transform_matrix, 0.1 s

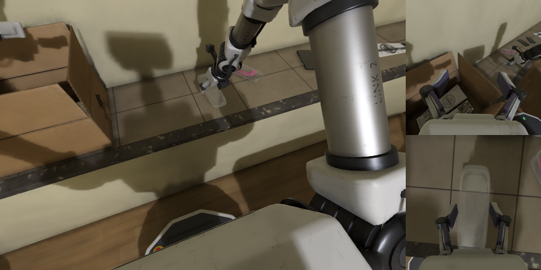R 627 -241 656, 46 5 -89, 12 -99 0, 67. L 599 216 981, 67 -62 -40, -67 -74 1, 96. Camera 120 -23 1161, 51 -18 -84, -34 -94 0
right matrix: 0.880 0.119 0.460 0.627 0.105 -0.993 0.055 -0.241 0.464 0.000 -0.886 0.656; gripper: 0.067
left matrix: 0.302 -0.674 0.674 0.599 -0.259 -0.739 -0.623 0.216 0.918 0.014 -0.397 0.981; gripper: 0.096

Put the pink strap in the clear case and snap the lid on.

right matrix: 0.879 0.126 0.461 0.629 0.110 -0.992 0.062 -0.245 0.465 -0.004 -0.885 0.657; gripper: 0.057
left matrix: 0.301 -0.674 0.675 0.599 -0.259 -0.739 -0.622 0.216 0.918 0.013 -0.397 0.981
